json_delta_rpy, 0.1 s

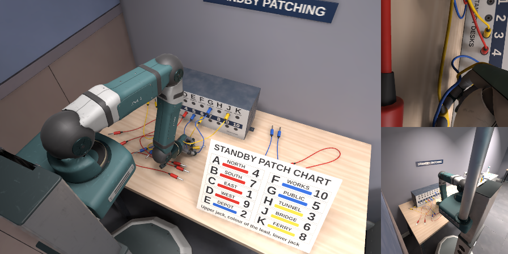R 475 -127 3, 39 -63 -67, 87 49 4, 6, tips 15 28 106, 19 54 108, 6 44 65. Base. Camera -150 -433 963, 58 30 -76, 42 -91 -5

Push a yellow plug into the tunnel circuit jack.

{"arm": {"position": {"x": 0.5, "y": 0.1, "z": 5.1}, "rotation": {"roll": 0.1, "pitch": 0.0, "yaw": 0.1}, "grip": 0.12, "index": {"index_x": -0.6, "index_y": 2.6, "index_z": -0.1}, "middle": {"middle_x": 0.0, "middle_y": -0.1, "middle_z": -0.9}}}
